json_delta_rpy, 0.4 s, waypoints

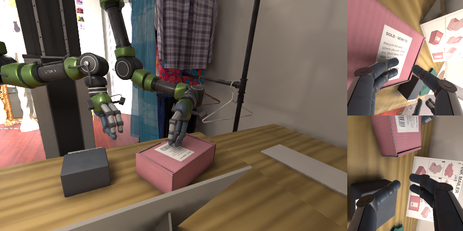R 456 80 946, 79 7 -61, 61 9 79, 17, tips 0 -17 145, 12 17 146, -12 16 146. L 552 238 918, 32 -62 -71, 35 -62 70, 25, tips 0 22 145, 12 -21 146, -12 -21 147. Base. Camera 950 -77 1174, -74 59 -32, 61 79 4

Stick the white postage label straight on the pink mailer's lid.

{"right": {"position": {"x": -0.5, "y": 0.1, "z": -0.2}, "rotation": {"roll": 0.1, "pitch": -0.1, "yaw": -0.1}, "grip": 0.14, "thumb": {"thumb_x": 0.0, "thumb_y": 0.1, "thumb_z": 0.0}, "index": {"index_x": 0.0, "index_y": -0.2, "index_z": 0.7}, "middle": {"middle_x": 0.0, "middle_y": -0.3, "middle_z": -0.1}}, "left": {"position": {"x": -7.2, "y": -4.2, "z": 0.2}, "rotation": {"roll": 0.0, "pitch": 0.1, "yaw": 0.2}, "thumb": {"thumb_x": 0.0, "thumb_y": 0.5, "thumb_z": 0.0}, "index": {"index_x": 0.0, "index_y": -0.4, "index_z": -0.1}, "middle": {"middle_x": 0.0, "middle_y": 0.0, "middle_z": -0.3}}, "base": {"forward": -0.2, "left": 0.0, "turn_left": 0.0}}
